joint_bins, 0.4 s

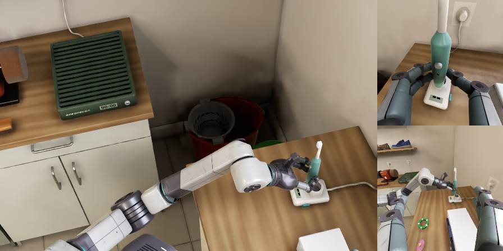R joints 124 121 -77 138 -43 43 -118, 431 -292 323, 74 64 -21, 65 -76 -3, 126, tips 0 -75 146, 12 74 147, -12 74 147. L joints 76 1 -39 83 -150 68 -79, 746 -154 131, 69 -52 -51, -61 -79 -1, 22, tips 0 19 145, 12 -20 146, -12 -20 146. Torso joints 129. Camera -59 -314 1442, 48 34 -81, 53 -85 -5

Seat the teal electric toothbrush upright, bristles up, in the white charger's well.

128 128 128 128 128 128 128 255 128 128 128 128 128 128 128 128 128 131 123 123 116 127 121 129 15 128 128 128 128 128 128 128 128 128 128
